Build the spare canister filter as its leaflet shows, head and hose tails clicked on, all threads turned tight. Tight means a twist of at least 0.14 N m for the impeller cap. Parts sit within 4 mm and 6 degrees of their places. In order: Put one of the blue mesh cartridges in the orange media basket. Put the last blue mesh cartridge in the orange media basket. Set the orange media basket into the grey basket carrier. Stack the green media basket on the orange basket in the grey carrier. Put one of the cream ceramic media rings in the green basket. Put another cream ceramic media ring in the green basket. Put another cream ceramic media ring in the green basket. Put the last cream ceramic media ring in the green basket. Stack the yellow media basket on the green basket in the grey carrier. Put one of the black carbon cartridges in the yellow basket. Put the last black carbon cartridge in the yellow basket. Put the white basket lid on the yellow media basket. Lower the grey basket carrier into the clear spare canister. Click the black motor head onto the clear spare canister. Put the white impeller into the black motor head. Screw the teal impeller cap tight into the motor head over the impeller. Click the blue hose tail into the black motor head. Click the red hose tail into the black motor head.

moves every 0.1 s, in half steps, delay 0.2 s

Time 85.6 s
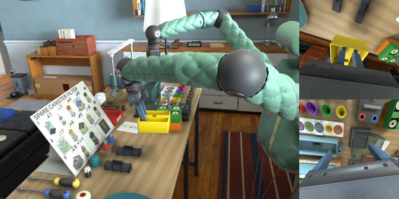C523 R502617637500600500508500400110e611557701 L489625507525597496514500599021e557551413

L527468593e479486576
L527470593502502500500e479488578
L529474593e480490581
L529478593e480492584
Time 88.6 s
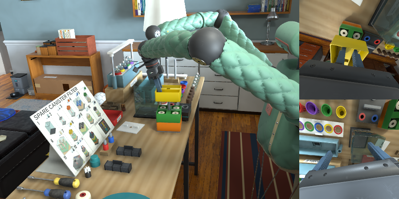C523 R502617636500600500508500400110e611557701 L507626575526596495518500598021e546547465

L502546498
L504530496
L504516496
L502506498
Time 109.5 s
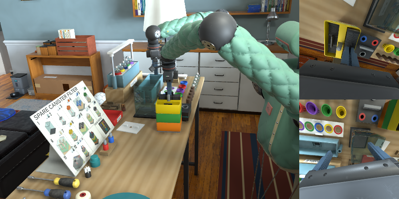C523 R502617637500600500508500400110e611556701 L519633581501600500517500599004e555535466

L502530498
L502518498
L502508498
hold
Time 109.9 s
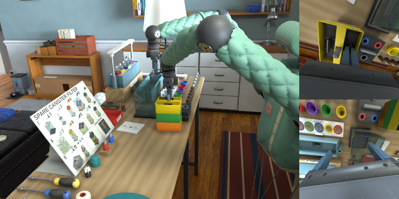C523 R502617637500600500508500400110e611556701 L519641581501600500517500598004e553538468

hold
L504500498500500500510
L504500498500500500509
hold
hold
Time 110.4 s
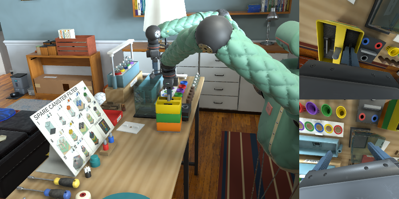C523 R502617637500600500508500400110e611556701 L519641581501600500517500598005e552538469

L502498496
L502484496
L502466498
L502444498
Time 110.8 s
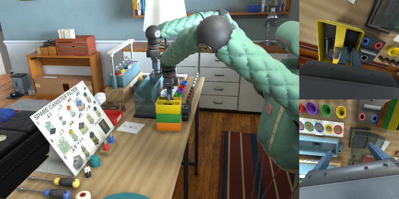C523 R502617637500600500508500400110e611556701 L519641581501600500517500598013e552538468

L500430498
L488430497500502500500
L472444497500504500500
L448466497500506500500
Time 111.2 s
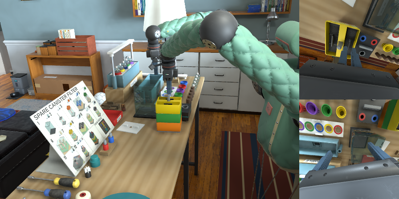C523 R502617637500600500508500400110e611556701 L518628581501600500518500598013e555534466

L430490499500510500500e474532520
L416512500502512502500
L410528500502512502500
L410540496500510502500
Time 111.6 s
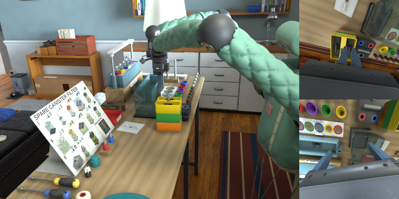C523 R502617637500600500508500400110e611556700 L505622581501600500524500597013e554537466

L412550496500510502500
L418552498500510502500
L420556498500510500500e460568540
L420562498500510500500
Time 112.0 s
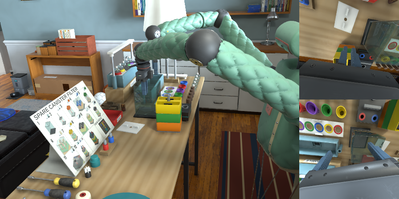C523 R502617637500600500508500400110e611556701 L485631581500600500531500595013e545548470

L426564499500508502500
L434564498502508502500
L444562499502506502500
L460552498
